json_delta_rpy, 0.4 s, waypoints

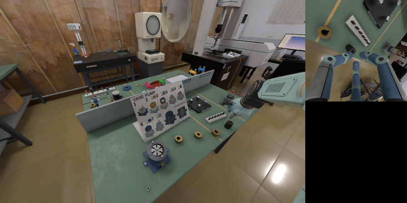R 476 -269 149, 42 -22 -88, 53 -72 44, 20, tips 0 -18 147, 16 9 147, -15 9 146. Base. Camera 69 206 571, 79 -3 -62, -3 -100 0

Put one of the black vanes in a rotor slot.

{"arm": {"position": {"x": -0.7, "y": 0.7, "z": 0.5}, "rotation": {"roll": 0.0, "pitch": -0.1, "yaw": 0.0}, "thumb": {"thumb_x": 0.0, "thumb_y": 0.1, "thumb_z": 0.0}, "index": {"index_x": 0.3, "index_y": 0.3, "index_z": 0.1}, "middle": {"middle_x": -0.6, "middle_y": 0.4, "middle_z": 0.5}}, "base": {"forward": 57.5, "left": -32.9, "turn_left": 7.5}}
